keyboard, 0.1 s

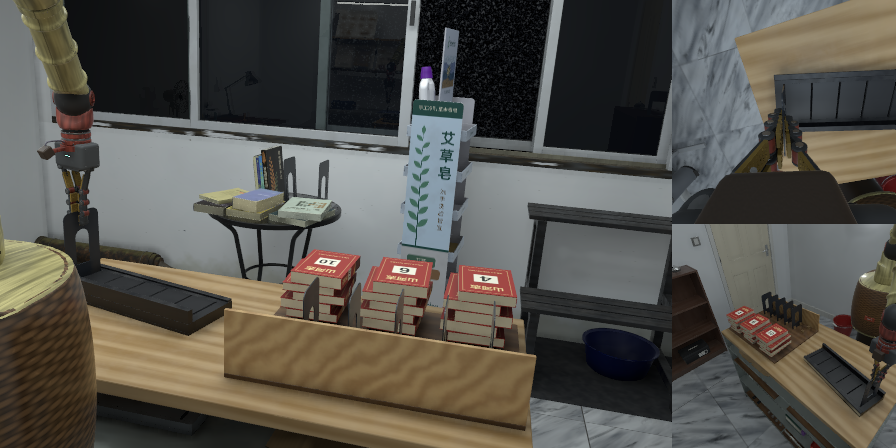R -579 413 1408, -1 100 3, 89 3 -46, 1. Base. Camera 588, 1 27 96, 100 -5 0

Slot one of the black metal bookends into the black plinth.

> f3 x1
